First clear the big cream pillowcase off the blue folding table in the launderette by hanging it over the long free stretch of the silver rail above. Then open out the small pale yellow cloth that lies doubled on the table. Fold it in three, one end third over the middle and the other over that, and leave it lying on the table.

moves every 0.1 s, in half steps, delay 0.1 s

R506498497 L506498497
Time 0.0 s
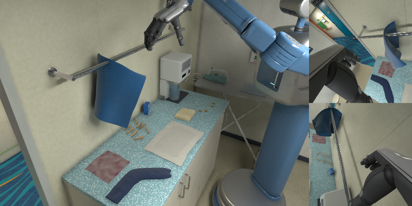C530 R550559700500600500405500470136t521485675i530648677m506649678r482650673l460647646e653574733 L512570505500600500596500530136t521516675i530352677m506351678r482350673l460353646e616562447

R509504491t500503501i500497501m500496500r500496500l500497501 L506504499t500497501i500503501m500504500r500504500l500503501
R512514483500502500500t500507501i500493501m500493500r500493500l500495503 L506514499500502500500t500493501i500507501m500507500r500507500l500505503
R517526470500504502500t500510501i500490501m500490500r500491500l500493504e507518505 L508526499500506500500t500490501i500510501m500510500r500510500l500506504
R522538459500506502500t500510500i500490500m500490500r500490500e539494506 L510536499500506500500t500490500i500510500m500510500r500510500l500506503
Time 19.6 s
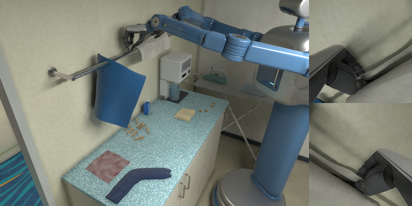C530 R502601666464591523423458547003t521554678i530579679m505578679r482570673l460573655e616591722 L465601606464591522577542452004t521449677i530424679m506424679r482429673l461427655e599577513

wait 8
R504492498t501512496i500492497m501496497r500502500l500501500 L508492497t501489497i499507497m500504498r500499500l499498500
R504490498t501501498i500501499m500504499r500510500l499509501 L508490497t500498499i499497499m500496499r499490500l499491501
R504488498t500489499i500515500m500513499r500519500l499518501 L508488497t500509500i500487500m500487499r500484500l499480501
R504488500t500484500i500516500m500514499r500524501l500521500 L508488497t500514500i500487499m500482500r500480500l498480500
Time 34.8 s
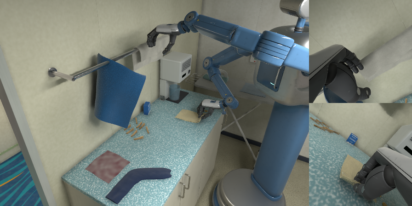C530 R594749623465591521420460545003t521547676i530569678m505573679r482570673l460573655e628671702 L507596580464591522577542452063t521476677i530392678m505392678r482391673l461388655e612561456

R543504473500502504500e592560492
R549504468500502504500e597562485
R552502466e598560481
R554502464500502502500e594554475
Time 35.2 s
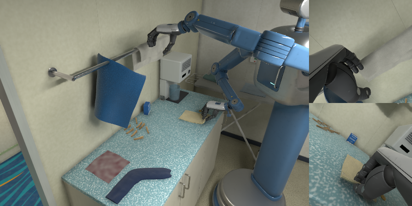C530 R603749617464591521421458545003t521546677i530569678m505573679r482570673l460573655e647683699 L508596580464591522577542452063t521476677i530392678m505392678r482391673l461388655e612561456

R549502466e584544474
R541500471e570534478
R526500483e545520487
hold
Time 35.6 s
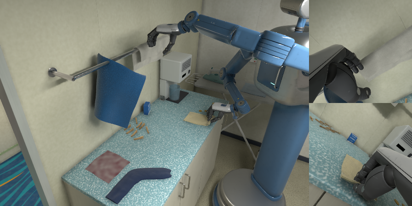C530 R610749612464591522422458546003t521546677i530569678m505573679r482570673l460573655e661690695 L508596580464591522577542452063t521476677i530392678m505392678r482391673l461388655e612561456

hold
hold
hold
R509500493e509506495
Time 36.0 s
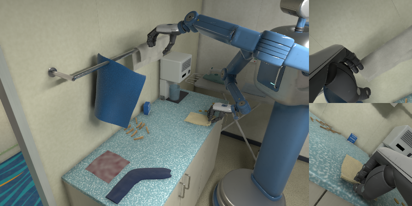C530 R610749612464591522422458546003t521546677i530569678m505573679r482570673l460573655e662690695 L507596580464591522577542452063t521476677i530392678m505392678r482391673l461388655e612561456

R515500490e521510492
R515500490
hold
hold
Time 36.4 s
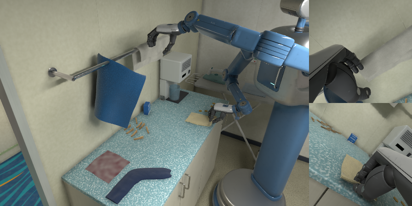C530 R612749610464591522422458546003t521546677i530569678m505573679r482570673l460573655e665691694 L508596580464591522577542452063t521476677i530392678m505392678r482391673l461388655e612561456

hold
hold
R506500497i499495498r500501500e508502497
R509498495t501505498i500503501m501503499r500508500l499507501e520504496
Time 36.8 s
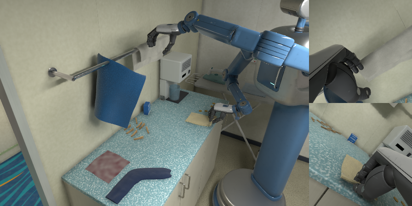C530 R612749610464591522422458546003t521546677i530569678m505573679r482570673l460573655e666692694 L507596580464591522577542452063t521476677i530392678m505392678r482391673l461388655e612561456

R513496492t500495500i500518502m500518501r500518501l499517501e525506493
R515494492t500487500i500528501m501523500r500522500l501525500e527506493
R515494490500500502500t500486501i500526499m500516499r500523500l501519499e527510491
R517494490500502504500m500511499r500514499l502510499e531510486
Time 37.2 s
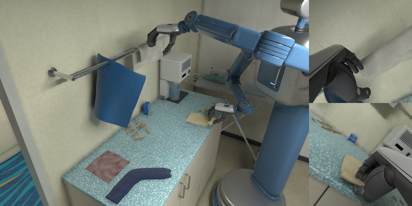C530 R615749609464591521422458546037t521536677i530595679m506594678r482594673l461598656e672693693 L508596580464591522577542452063t521476677i530392678m505392678r482391673l461388655e612561456

R519494490505502507500l500506499e532514482
R519494492507500511500e534514480
R517498492510500515500e534514480
R515498492508500515500e532512480
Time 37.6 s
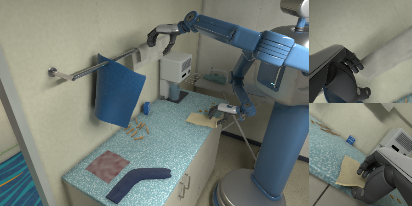C530 R617748608458587525425451544046t521532677i530600678m505600678r482601673l461603655e679695689 L508596580464591522577542452063t521476677i530392678m505392678r482391673l461388655e612561456

R515498492508500515500e532512480
R515498494508500515500e532512480
R515498494510502515500e534512478
R515498494510502515500e532510478
